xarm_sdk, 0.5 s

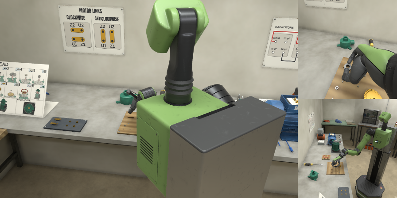R 683 -227 70, 37 33 -87, 73 -68 5, 9, tips 18 30 107, 18 62 108, 6 45 63, -10 43 56. Base. Camera -374 372 767, 74 -50 -46, -55 -83 2
arm.set_servo_cartesian([683.4, -227.5, 70.0, 176.9, -29.3, 48.3])
arm.set_gripper_position(80)
arm.move_thumb(18.2, 29.6, 106.8)
arm.move_index(17.7, 62.5, 108.5)
arm.move_middle(6.3, 44.7, 63.1)
arm.move_ring(-9.8, 43.1, 55.7)
base.move(0.0, 0.0, 0.0)

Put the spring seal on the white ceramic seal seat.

arm.set_servo_cartesian([697.6, -228.2, 140.3, 165.7, -35.5, 54.9])
arm.set_gripper_position(0)
arm.move_thumb(17.4, 34.6, 103.2)
arm.move_index(18.9, 53.6, 104.4)
arm.move_middle(6.4, 44.8, 63.1)
